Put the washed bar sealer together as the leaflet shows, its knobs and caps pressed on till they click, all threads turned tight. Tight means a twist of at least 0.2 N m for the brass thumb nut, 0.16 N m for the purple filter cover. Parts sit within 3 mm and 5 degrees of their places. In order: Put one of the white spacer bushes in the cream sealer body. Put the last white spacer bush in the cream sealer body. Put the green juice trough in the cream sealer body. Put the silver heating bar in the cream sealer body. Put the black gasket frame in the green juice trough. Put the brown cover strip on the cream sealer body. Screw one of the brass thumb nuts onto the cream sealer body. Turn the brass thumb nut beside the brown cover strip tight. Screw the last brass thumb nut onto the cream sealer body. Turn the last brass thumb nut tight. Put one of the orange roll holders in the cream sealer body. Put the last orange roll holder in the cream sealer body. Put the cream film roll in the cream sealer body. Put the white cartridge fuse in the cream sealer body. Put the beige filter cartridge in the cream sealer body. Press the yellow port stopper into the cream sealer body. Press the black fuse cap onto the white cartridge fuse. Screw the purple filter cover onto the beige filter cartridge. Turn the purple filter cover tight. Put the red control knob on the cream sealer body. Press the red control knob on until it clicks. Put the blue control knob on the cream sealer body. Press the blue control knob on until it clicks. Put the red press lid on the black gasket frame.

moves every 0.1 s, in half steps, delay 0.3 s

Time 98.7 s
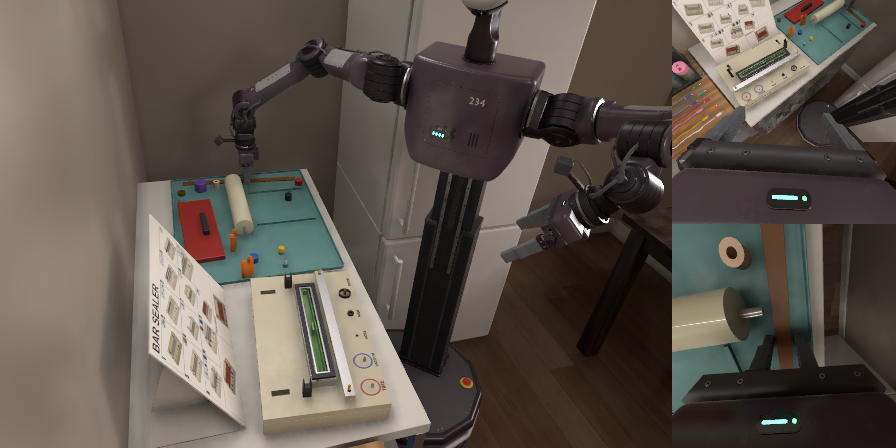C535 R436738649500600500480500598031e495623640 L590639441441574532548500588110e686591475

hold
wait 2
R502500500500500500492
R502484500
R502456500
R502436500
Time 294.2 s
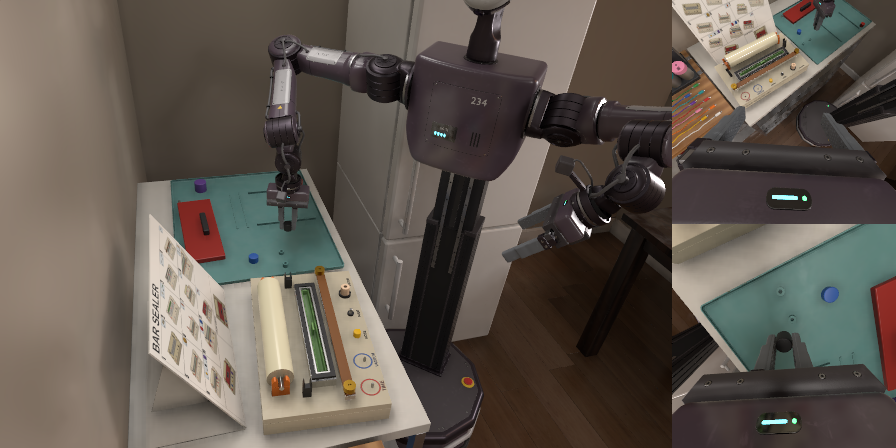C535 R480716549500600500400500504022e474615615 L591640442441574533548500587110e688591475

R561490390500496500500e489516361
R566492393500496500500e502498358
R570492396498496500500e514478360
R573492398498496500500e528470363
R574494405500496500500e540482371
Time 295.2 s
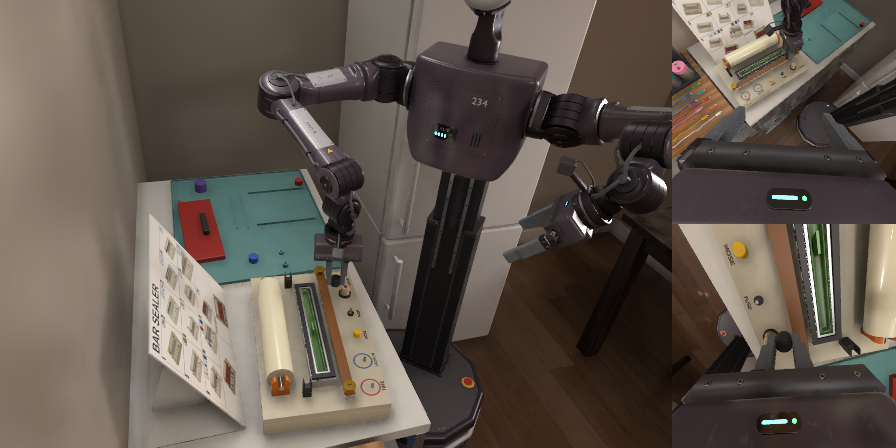C535 R513712489500600501400500497022e474616545 L591640442441574533548500587110e688591476

R515520487
R505524495
R502520500
R500514502
R500508502
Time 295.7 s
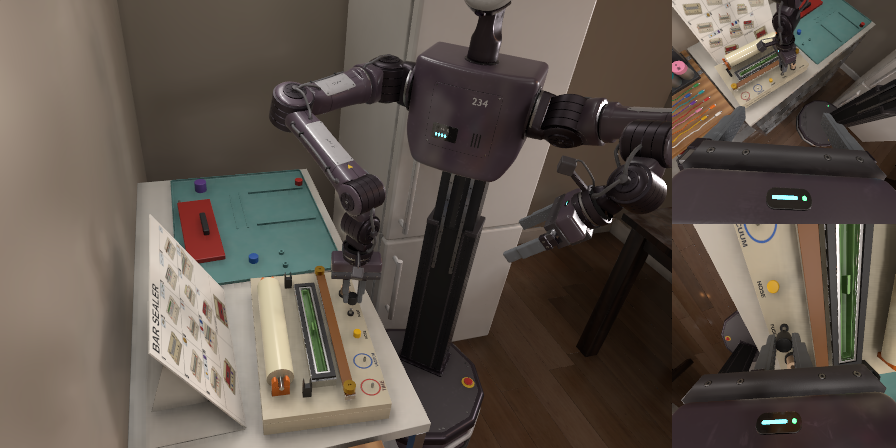C535 R524715477500600500400500495022e482618532 L591640442441574533548500587110e688591476

hold
R499500504
hold
hold
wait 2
R497498505
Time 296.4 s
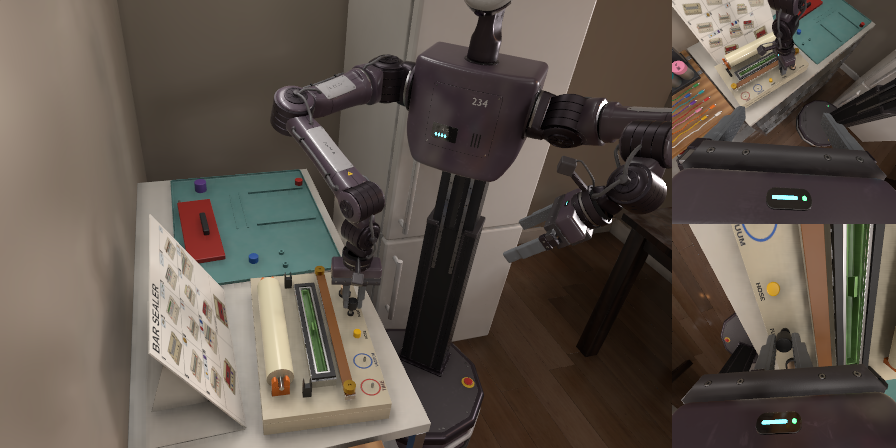C535 R524718477500600500400500495022e483620531 L591640442441574533548500587110e688591476

hold
hold
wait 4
R499508504500498500500
R497520504
R499526504
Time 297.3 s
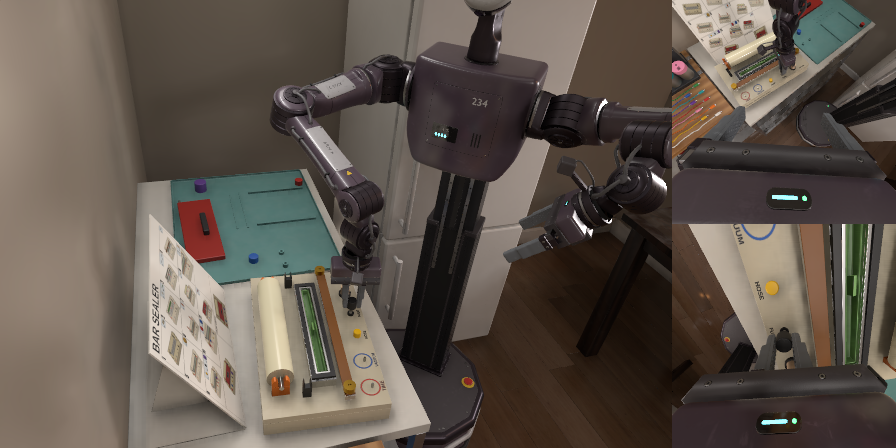C535 R523718477500600500400500495022e483620532 L591640442441574533549500587110e688591476

R499524504
R500514502500500500500
hold
hold
hold
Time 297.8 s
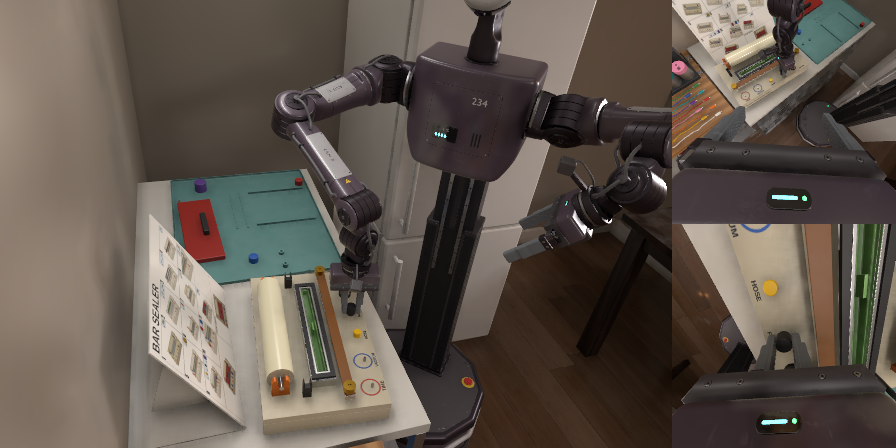C535 R523723477500600500400500494022e484623531 L591640442441574533548500587110e688591476

R500508502
R499512504
R499518504
R499522504
R499522504
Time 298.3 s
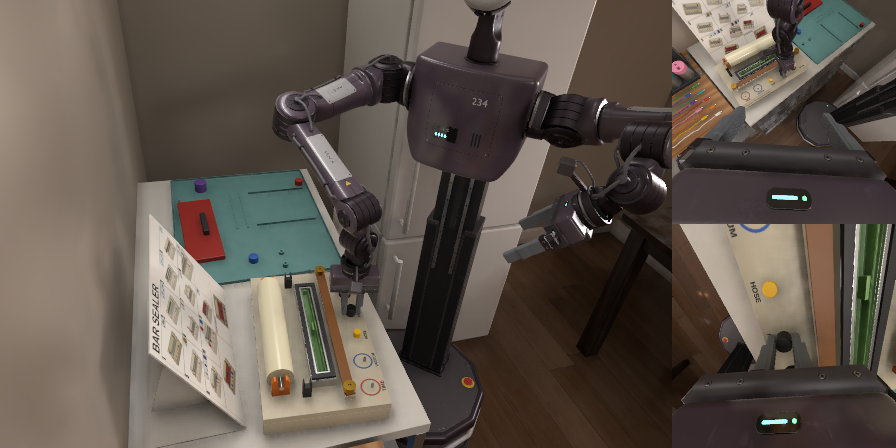C535 R523724477500600500400500494022e484623531 L591640442441574533549500587110e688591476

hold
hold
hold
hold
R499510504
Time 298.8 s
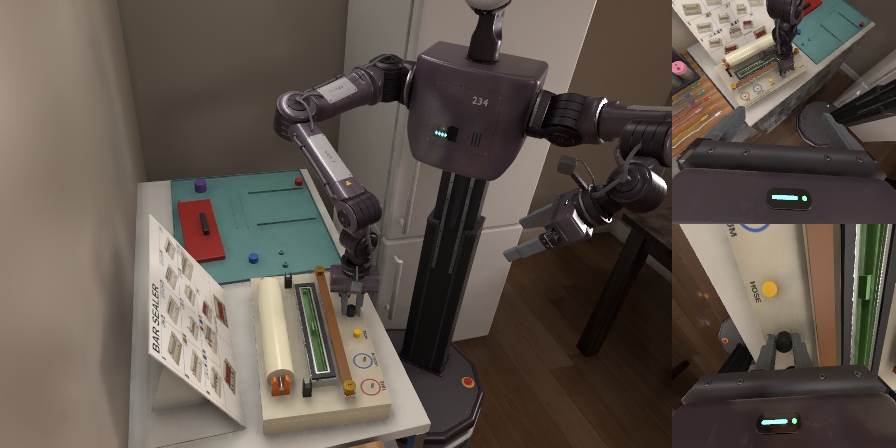C535 R523725477500600500400500494022e484624531 L591640442441574533549500587110e688591475

R499502504e503496496
R499498504
R499496504
hold
hold
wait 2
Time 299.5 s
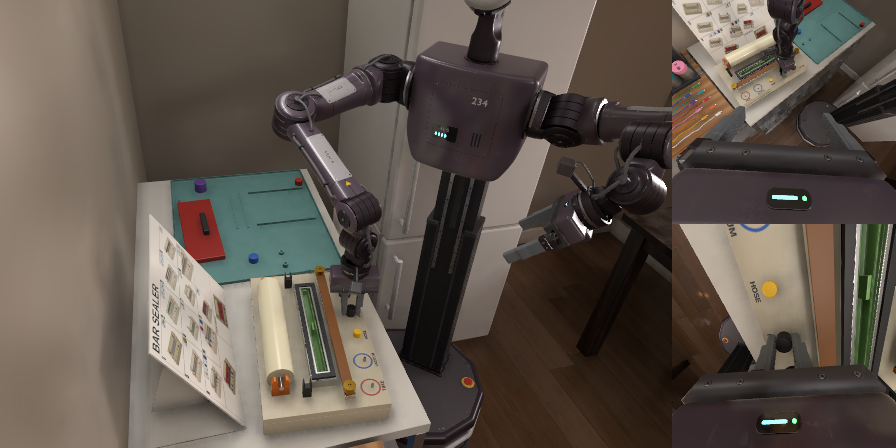C535 R523725477500600500400500494022e484623531 L591640441441574533548500587110e688591476

R499496504500500500534
hold
hold
hold
hold
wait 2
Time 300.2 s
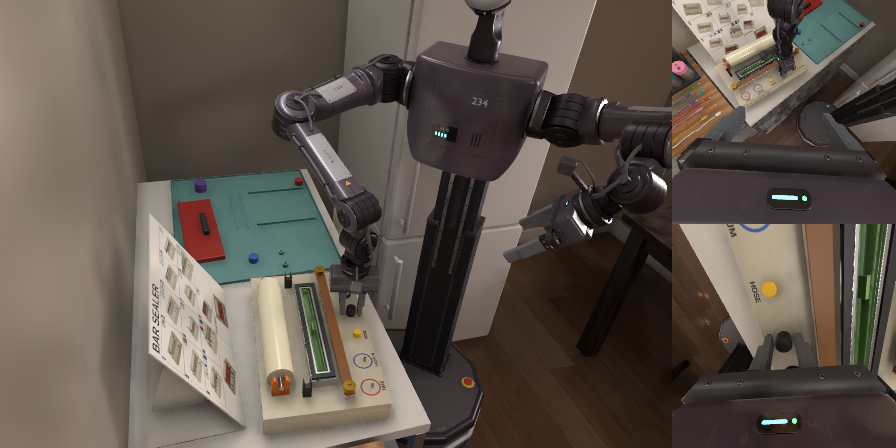C535 R523724477500600500400500494037e484623531 L591640442441574533548500587110e688591476

hold
R500486502
R500460502
R496446507
R491452515
R478464530502498500500
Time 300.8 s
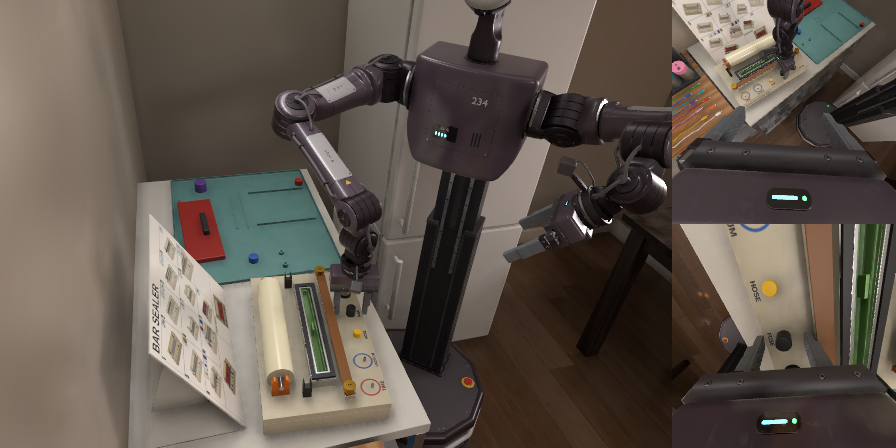C535 R523724477500600500400500494056e484622531 L591640442441574533549500587110e688591476

R459474553502494500500
R440484576504492501500e456482565
R424492595504492501500e452482586
R418496604504490499500e455488601
R418498606504490499500e462492609
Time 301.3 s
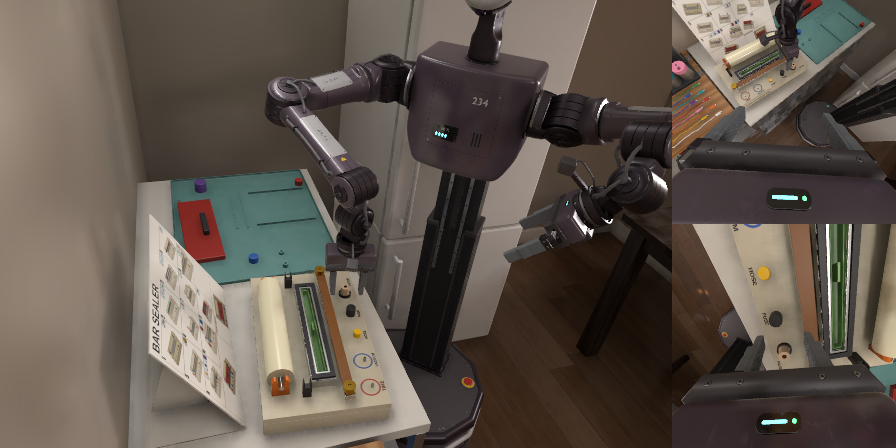C535 R518712483500600501400500492056e478616538 L592640441441574533548500587110e688591476

R419500606504490501500e471494613
R418500604504490501500
R418500604506490501500
R418502606506490501500
R418502604504490503500
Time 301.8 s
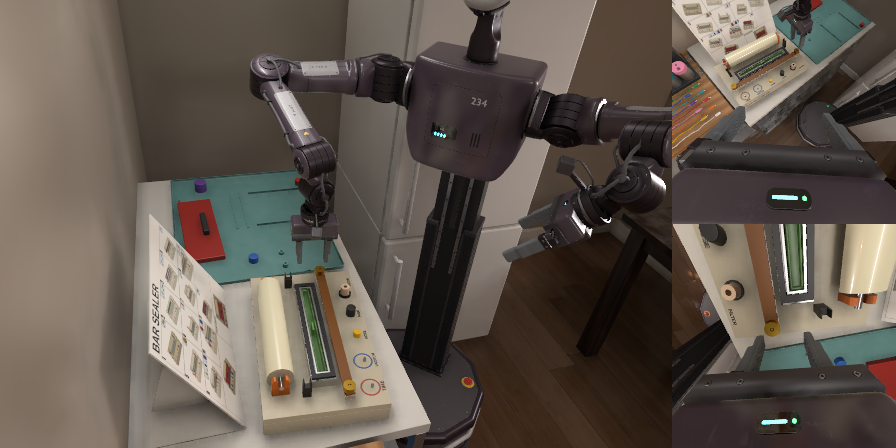C535 R499711508500600504401500484056e466613568 L591640442441574533549500587110e688591476

R418502604504490503500
R418502604504490501500
R418502604506490501500
R420504604505490503500
R420504602504490503500
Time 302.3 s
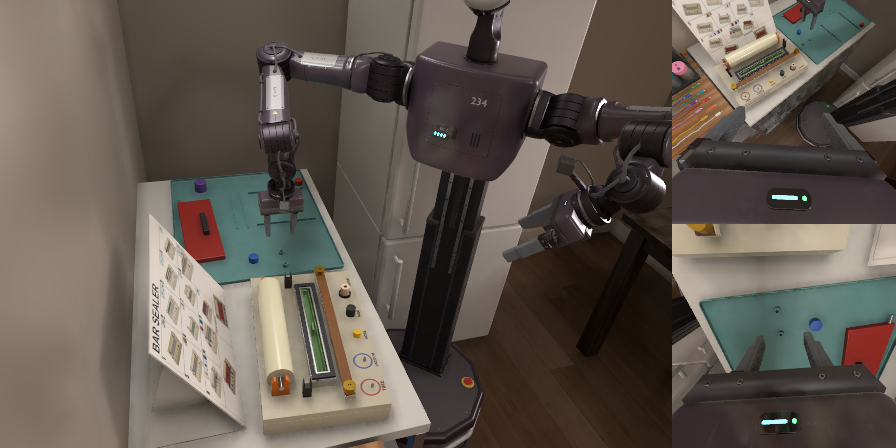C535 R473711539498600508404500474056e468615601 L591640442441574533549500587110e688591476

R418504602504490503500
R418506604504490503500
R418504602504488503500
R420504602505488503500
R418506602505490503500
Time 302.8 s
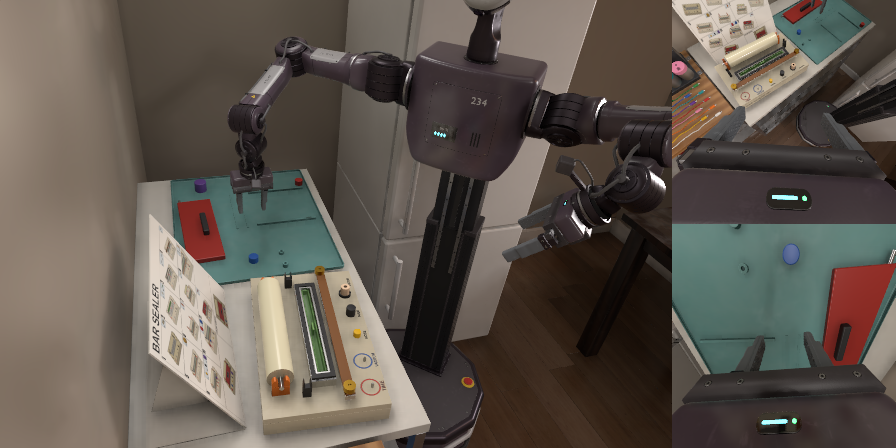C535 R450713568496599511406500465056e479617623 L591640442441574533549500587110e688591476

R420508602504490503500
R421506600504490503500
R418506602504490503500
R419508600504490503500
R421510598503490505500
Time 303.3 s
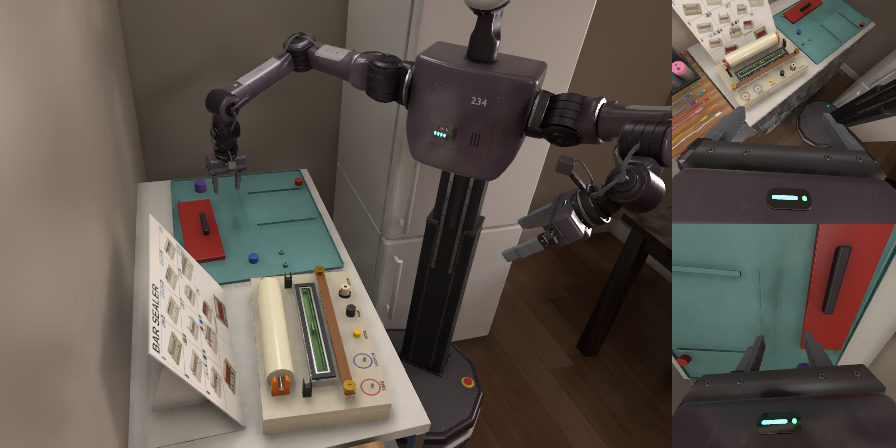C535 R427715596493599514410501456056e483616629 L591640442441574533548500587110e688591475

R432516586503490505500
R445520569504492503500
R462522545502494502500
R481524523
R496522507
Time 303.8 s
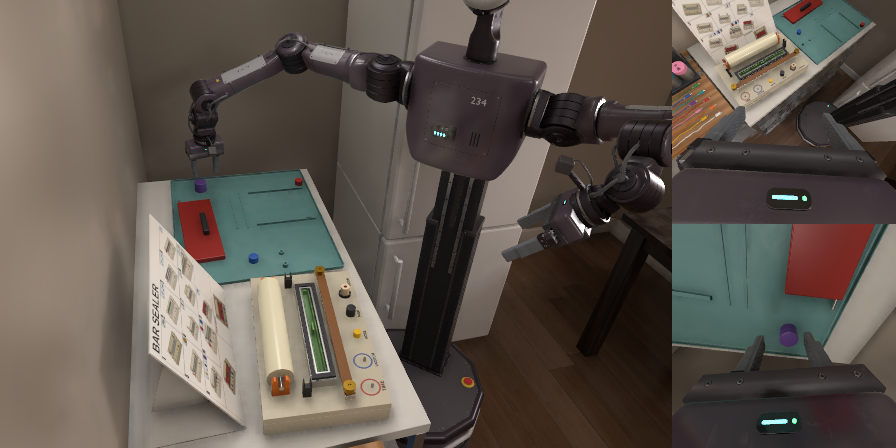C535 R407718621490598516414500449056e477615622 L591640442441574533548500587110e688591475

R502516500
R504510501
hold
hold
hold
